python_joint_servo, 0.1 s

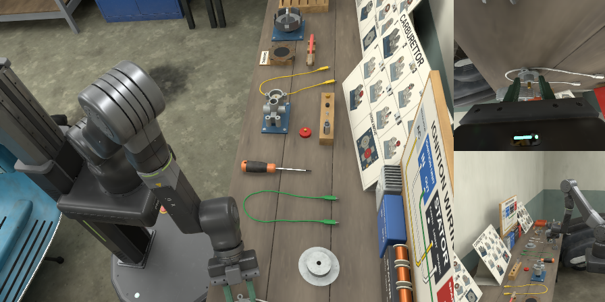R joints 31 53 114 -130 35 -14, 471 -315 846, 23 -66 -72, 94 34 0, 38. Torso joints 480. Base. Camera 635 -521 1732, -25 57 -78, 97 19 -18
arm.servo_j([0.544, 0.927, 1.992, -2.265, 0.613, -0.248])
arm.gripper.move(0.038)
torso.move(0.480)
base.move(0.000, 0.000, 0.000)

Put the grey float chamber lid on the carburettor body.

arm.servo_j([0.544, 0.926, 1.994, -2.265, 0.613, -0.248])
arm.gripper.move(0.000)
